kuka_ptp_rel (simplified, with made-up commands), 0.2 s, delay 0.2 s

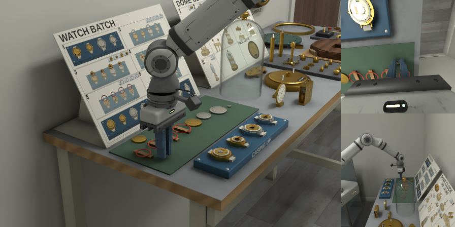R joints -50 51 80 0 50 34, 466 492 25, -1 -1 -100, -29 96 -1, 10. Torso joints 530. Camera -326 1073 565, 73 -55 -41, -61 -80 -1

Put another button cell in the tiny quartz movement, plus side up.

PTP_REL {A1 0.95, A2 -5.73, A3 8.66, A4 -0.01, A5 -2.91, A6 -0.94}
GRIP(6.3)
